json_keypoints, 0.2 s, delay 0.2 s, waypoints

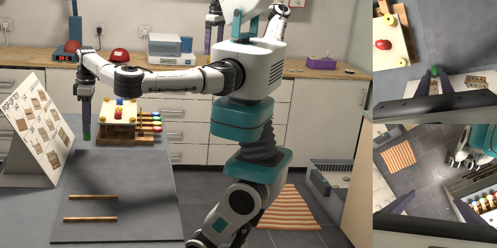R 346 -372 312, 0 0 -100, 0 100 0, 128. L 511 351 105, 1 0 -100, -54 84 0, 27. Base. Camera -463 1535 693, 41 -84 -35, -89 -46 7
{"right": {"points": [345.8, -371.7, 431.8, 345.8, -445.7, 311.8, 345.7, -297.7, 311.8]}, "left": {"points": [509.9, 351.0, 225.4, 498.0, 370.9, 105.3, 523.0, 331.4, 105.4]}, "base": [0.0, 0.0, 0.000]}

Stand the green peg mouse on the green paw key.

{"right": {"points": [346.3, -372.1, 431.9, 346.3, -446.1, 311.9, 346.2, -298.1, 311.9]}, "left": {"points": [520.7, 288.0, 295.4, 510.3, 291.2, 175.4, 529.9, 286.0, 175.3]}}
